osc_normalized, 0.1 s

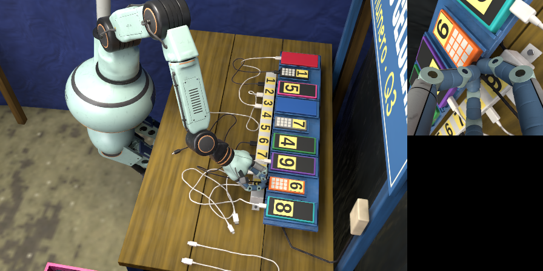R 356 -533 86, 72 -23 -66, -63 20 -75, 0, tips 0 -1 140, 10 5 145, -11 4 146. Base. Camera 81 -1226 1232, 8 61 -78, 99 -15 -1

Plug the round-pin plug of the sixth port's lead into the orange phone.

[0.000, 0.000, 0.000, 0.000, 0.000, 0.000, 0.94, 0.000, 0.000, 0.000, -0.005, -0.002, -0.007, 0.000, 0.000, 0.000, -0.002, 0.001, -0.001]
